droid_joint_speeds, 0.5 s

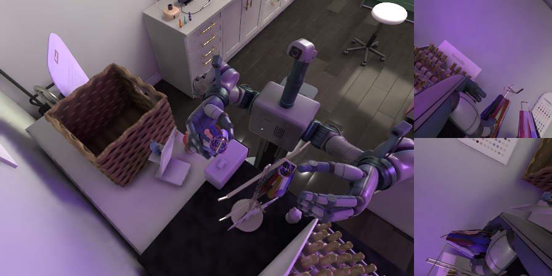R joints 134 22 110 61 53 62 -61, 583 -9 1688, 50 84 23, 87 -47 -17, 47, tips 15 14 122, 21 77 123, 4 75 123, -13 73 119, -28 71 107. L joints 136 37 110 52 -62 -59 90, 566 180 1704, 41 -91 -2, -88 -39 -28, 47, tips 15 -16 122, 21 -78 123, 4 -77 123, -12 -78 119, -28 -80 107. Torso joints 835. Camera 769 135 2111, -38 -33 -86, -59 81 -5

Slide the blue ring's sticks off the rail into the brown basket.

[0.42, 0.25, -0.26, 0.00, 0.13, 0.69, -0.84, 0.65, 0.000, 0.000, 0.000, 0.000, 0.000, 0.000, 0.000, 0.000, 0.000, 0.000, 0.000, 0.000, 0.000, 0.000, 0.000, 0.34, 0.19, -0.40, 0.66, -0.51, -0.43, 1.02, 0.54, 0.000, -0.004, 0.000, -0.001, 0.002, 0.000, 0.000, -0.001, -0.001, 0.000, 0.000, 0.000, 0.000, 0.000, 0.000, 0.002]
